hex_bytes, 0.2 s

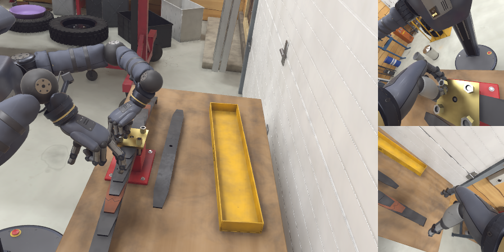R -169 572 715, 0 100 0, 100 0 -10, 96, tips 15 -12 123, 23 106 124, 6 106 125, -10 40 66, -21 39 60. L -171 743 1080, 0 100 0, 85 0 53, 16, tips 15 -29 124, 24 -59 126, 7 -60 126, -10 -40 66, -21 -39 60. Base. Camera 892, 5 53 85, 100 -8 0

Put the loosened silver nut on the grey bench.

80080080080080080000080080080080080080080080080080080080080080080080C7FB8047FD8072C5FE980376B7D87EC84A7E07F484D7E58018027D97F78017ED800800800
